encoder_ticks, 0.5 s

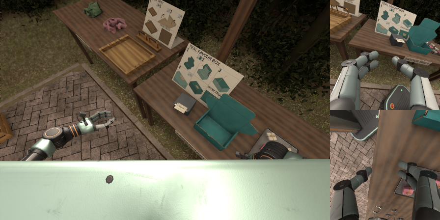R joints -56 68 126 43 -64 68, 157 -390 116, -14 -3 -99, 86 -49 -11, 58, tips 0 -38 145, 12 37 146, -12 37 146. L joints -30 49 101 129 -40 3, 406 287 207, 57 -73 -36, -71 -67 24, 30, tips 0 24 146, 12 -23 147, -12 -23 147. Torso joints 862. Base. Camera 115 0 825, 47 0 -88, -1 -100 0
1410,2822,3487,2533,1318,2823,58,0,-38,145,12,37,146,-12,37,146,1702,2607,3192,3521,1593,2085,30,0,24,146,12,-23,147,-12,-23,147,862,0,0,2048

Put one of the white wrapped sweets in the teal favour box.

1504,2756,3359,2507,1266,2693,59,0,-39,145,12,38,146,-12,38,146,1704,2605,3190,3518,1591,2087,30,0,24,146,12,-23,147,-12,-23,147,862,0,0,2048
